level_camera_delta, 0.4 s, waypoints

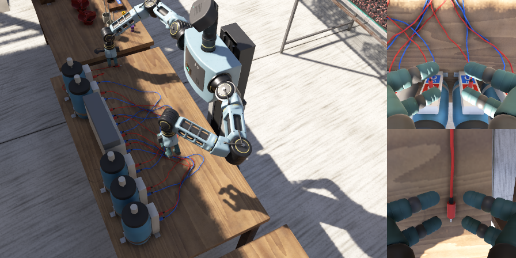R -412 1599 1666, 0 100 -1, -27 1 96, 24, tips 19 -20 109, 19 20 109, -19 20 109, -19 -21 109. L -42 1383 913, 0 100 0, 45 0 -89, 26, tips 19 21 109, 19 -21 109, -19 -21 109, -19 21 109. Base. Camera 1626, 4 80 60, 100 -5 0

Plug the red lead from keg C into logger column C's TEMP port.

R502537500500502500495t500501501i500498501m500498500r500502501 L500500500500500500499t500500500i500499500m500500500r500500500
